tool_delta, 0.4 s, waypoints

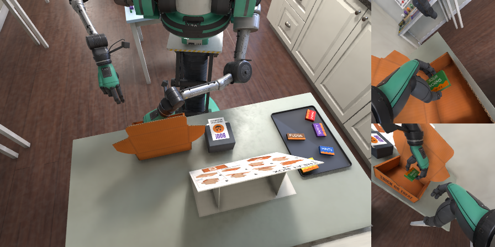R -311 702 579, 0 100 -2, 28 -2 -96, 62, tips 15 8 125, 23 85 126, 6 86 125, -10 40 66, -22 39 60. L -163 804 466, 2 100 1, 97 -2 26, 43, tips 15 -14 125, 24 -72 126, 7 -73 125, -10 -43 56, -22 -41 51. Base. Camera 927, -3 86 52, 100 4 0

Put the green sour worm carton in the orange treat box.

R500500501499500500499t500500500i500500500m500500500r500500499l500501499 L500475500502500501485t501487499i499507499m500506499r500500500l500500500 B500500500
